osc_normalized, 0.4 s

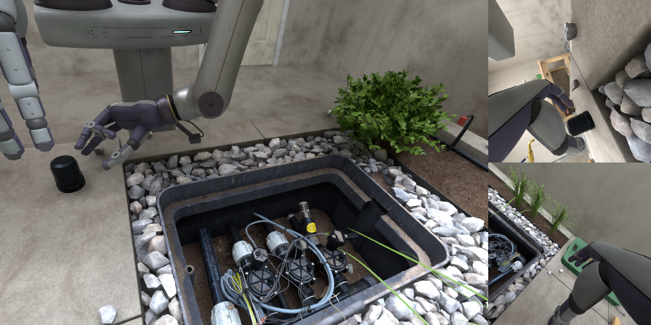R 558 -239 816, 0 0 -100, 100 0 0, 106, tips 16 -12 136, 28 115 137, 6 116 138, -18 116 134. L 388 -194 618, 39 -83 -39, 91 41 3, 64, tips 16 -11 137, 26 -91 138, 5 -91 138, -11 -30 88. Camera 875 -184 967, -63 45 -63, 50 86 11

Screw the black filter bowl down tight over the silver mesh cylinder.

[0.000, 0.000, 0.000, 0.000, 0.000, 0.000, -1.00, 0.000, 0.000, 0.000, 0.000, 0.000, 0.000, 0.000, 0.000, 0.000, 0.000, 0.000, 0.000, -0.045, -0.082, -0.048, -0.001, 0.037, 0.074, -0.22, 0.000, 0.000, 0.000, 0.000, 0.000, 0.000, 0.000, 0.000, 0.000, 0.000, 0.000, 0.000]
